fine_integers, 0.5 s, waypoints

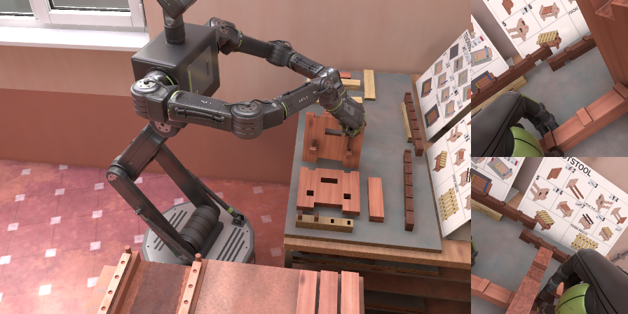R 597 108 948, -1 12 -99, 99 15 1, 2, tips 16 36 124, 16 60 125, 6 45 64, -10 42 57, -22 41 52. L 573 254 850, 4 -16 -99, -98 -19 -1, 21, tips 15 -29 125, 24 -64 126, 6 -65 125, -10 -40 66, -21 -39 60. Base. Camera 822 -1212 1972, -34 68 -65, 91 41 -4
59658,10759,94807,-19919,-23145,-1242,150,1640,3579,12383,1606,5973,12496,623,4485,6450,-1032,4245,5717,-2179,4124,5239,57301,25383,84989,23417,-19357,1988,2052,1484,-2895,12489,2413,-6444,12572,630,-6451,12506,-968,-4000,6624,-2085,-3936,5954,0,0,0

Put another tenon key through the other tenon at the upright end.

59624,10743,94782,-19822,-23113,-1296,0,1731,4191,12180,1703,5285,12298,618,4492,6448,-1056,4179,5743,-2144,4127,5254,57329,25329,84937,23482,-19251,2157,233,1696,-4853,11817,2193,-5096,12235,545,-5290,12115,-965,-3998,6149,-2091,-3938,5604,15,4,-1
